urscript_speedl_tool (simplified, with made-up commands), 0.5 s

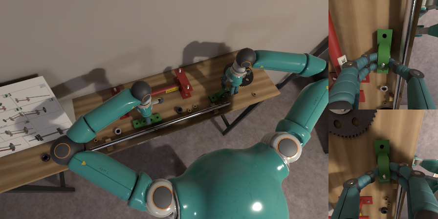R 319 780 471, -1 100 -1, 39 0 -92, 17, tips 0 -15 144, 12 19 146, -12 19 147. L -73 780 322, 0 100 0, 31 0 -95, 18, tips 0 17 145, 12 -18 146, -12 -18 146. Base. Camera 841, 1 91 42, 100 -1 0

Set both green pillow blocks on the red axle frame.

right: speedl(in_tool([0.000, 0.000, 0.000, 0.00, 0.00, 0.00]), a=5)
right: rq_move(251)
right: set_thumb([0.000, -0.001, 0.003])
right: set_index([0.000, 0.000, 0.000])
right: set_middle([0.000, -0.002, 0.000])
left: speedl(in_tool([0.000, 0.000, -0.003, 0.00, 0.00, 0.00]), a=5)
left: rq_move(249)
left: set_thumb([0.000, 0.000, 0.000])
left: set_index([0.000, 0.000, 0.000])
left: set_middle([0.000, 0.000, 0.000])
set_base([0.000, 0.000, 0.000])
